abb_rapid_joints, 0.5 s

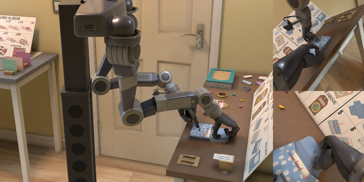R joints -66 21 57 82 -20 -57 3, 512 -42 -1, 1 -1 -100, 99 12 1, 24, tips 16 20 106, 17 74 108, 6 44 74, -10 40 66, -22 39 60. L joints 18 -20 -14 106 41 -58 -65, 370 79 7, 18 -18 -97, -68 69 -26, 0, tips 32 -78 94, 29 -110 121, 5 -40 64, -10 -38 58, -22 -38 54. Torso joints 630. Base. Camera 100 -1560 857, 2 92 -38, 100 -2 -1
T_ROB_R: MoveAbsJ [-65.9,21.2,56.9,82.0,-19.9,-56.5,2.9], vmax, fine, tool0;
T_ROB_R: g_MoveTo 24.1;
T_ROB_R: Set_thumb [16.0,19.9,106.3];
T_ROB_R: Set_index [16.5,74.4,107.6];
T_ROB_R: Set_middle [6.1,43.7,74.3];
T_ROB_R: Set_ring [-9.8,40.3,65.9];
T_ROB_R: Set_little [-21.6,39.2,59.5];
T_ROB_L: MoveAbsJ [18.3,-19.5,-13.9,106.0,40.9,-57.6,-65.2], vmax, fine, tool0;
T_ROB_L: g_MoveTo 0.0;
T_ROB_L: Set_thumb [32.4,-78.2,94.1];
T_ROB_L: Set_index [28.5,-110.0,121.3];
T_ROB_L: Set_middle [5.4,-40.2,63.8];
T_ROB_L: Set_ring [-10.0,-37.6,58.2];
T_ROB_L: Set_little [-22.3,-37.7,54.2];
Set_torso [629.9];
Set_base [0.0,0.0,0.0];

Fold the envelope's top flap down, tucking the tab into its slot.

T_ROB_R: MoveAbsJ [-70.2,16.7,57.0,84.8,-19.5,-53.5,7.9], vmax, fine, tool0;
T_ROB_R: g_MoveTo 23.9;
T_ROB_R: Set_thumb [16.5,19.5,106.6];
T_ROB_R: Set_index [16.7,73.9,107.3];
T_ROB_R: Set_middle [6.1,43.7,74.4];
T_ROB_R: Set_ring [-9.8,40.3,66.0];
T_ROB_R: Set_little [-21.1,39.1,59.0];
T_ROB_L: MoveAbsJ [18.3,-19.3,-14.2,105.7,39.7,-57.6,-64.4], vmax, fine, tool0;
T_ROB_L: g_MoveTo 0.6;
T_ROB_L: Set_thumb [32.4,-78.1,94.0];
T_ROB_L: Set_index [27.8,-104.4,123.2];
T_ROB_L: Set_middle [5.4,-39.9,63.8];
T_ROB_L: Set_little [-22.2,-37.8,54.1];
